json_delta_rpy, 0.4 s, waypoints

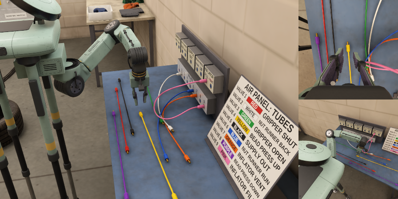R 551 -135 101, 2 21 -98, 100 -4 1, 28. Base. Camera 385 -1384 800, 14 86 -49, 98 -19 -4

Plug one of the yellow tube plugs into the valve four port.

{"arm": {"position": {"x": 1.7, "y": 0.4, "z": -80.1}, "rotation": {"roll": -0.3, "pitch": 1.0, "yaw": 1.4}}, "base": {"forward": 0.3, "left": 0.0, "turn_left": 0.0}}
